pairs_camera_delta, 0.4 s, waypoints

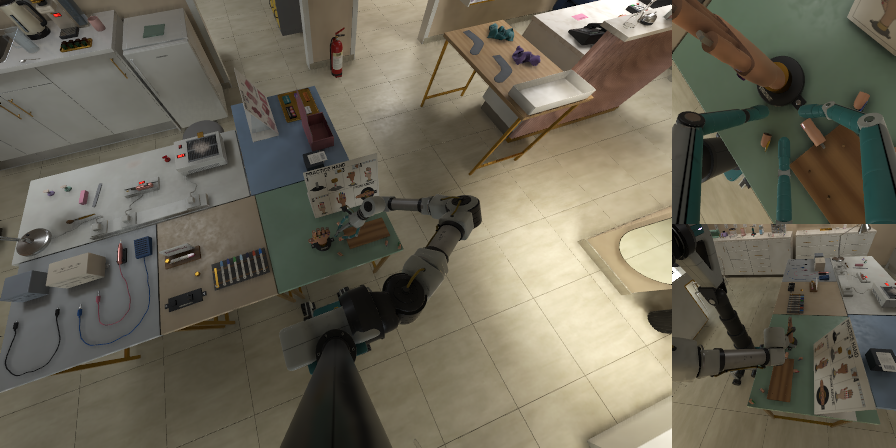R 19 54 1203, -50 47 73, 69 -29 66, 40, tips 0 -27 199, 23 13 199, -23 14 200. Base. Camera 1236, 0 -40 -92

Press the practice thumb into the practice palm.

position x=+6 y=+19 z=+50 rotation rx=-12.0 ry=+3.6 rz=+17.8 thumb thumb_x=+0 thumb_y=+0 thumb_z=+0 index index_x=+0 index_y=+1 index_z=+0 middle middle_x=+0 middle_y=-1 middle_z=+0 | base forward=+0 left=+0 turn_left=+0.0
